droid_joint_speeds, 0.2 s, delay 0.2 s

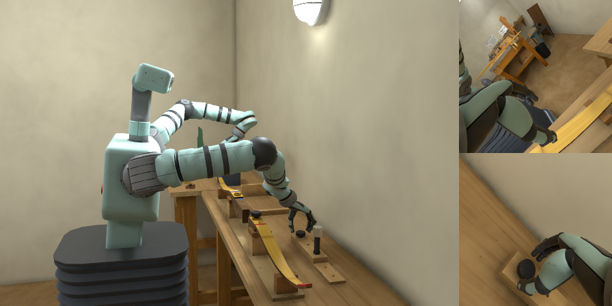R joints 105 31 -109 86 -135 61 -101, 580 -23 57, 0 0 -100, 100 0 0, 44, tips 12 11 104, 18 67 105, 3 68 105. L joints 116 83 -120 78 -119 149 -54, 409 475 218, 1 0 -100, 100 -1 1, 58, tips 13 -4 105, 17 -74 105, 3 -75 106. Torso joints 249. Base. Camera 82 -1309 583, 19 97 -18, 98 -19 -1

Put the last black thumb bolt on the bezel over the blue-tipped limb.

[-0.02, -0.02, -0.01, -0.01, -0.03, -0.01, 0.02, 0.45, 0.000, 0.000, 0.000, 0.000, 0.000, 0.000, 0.000, 0.000, 0.000, 0.00, 0.00, 0.00, 0.00, 0.00, 0.00, 0.00, 0.28, 0.000, 0.000, 0.000, 0.000, 0.000, 0.000, 0.000, 0.000, 0.000, 0.000, 0.000, 0.000, 0.00]
